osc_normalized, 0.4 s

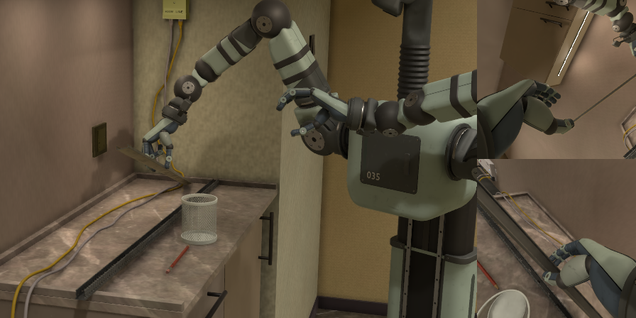R 339 -512 181, 10 35 -93, 66 -72 -20, 20, tips 13 23 104, 20 55 106, 6 56 105, -9 34 51. L 374 -88 354, 60 -62 -51, -18 51 -84, 44, tips 12 -11 104, 18 -68 105, 3 -68 105, -10 -69 102. Camera 1569 872 609, -72 -66 -22, -68 73 2

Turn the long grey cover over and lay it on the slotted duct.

[-0.202, 0.166, 0.076, 0.052, 0.013, 0.146, 0.57, 0.000, -0.016, 0.005, 0.000, 0.000, 0.000, -0.007, -0.003, 0.001, 0.000, -0.002, 0.013, 0.000, 0.000, 0.000, 0.000, 0.000, 0.000, -0.10, 0.000, 0.000, 0.000, 0.000, 0.000, 0.000, 0.000, 0.000, 0.000, 0.000, 0.000, 0.000]
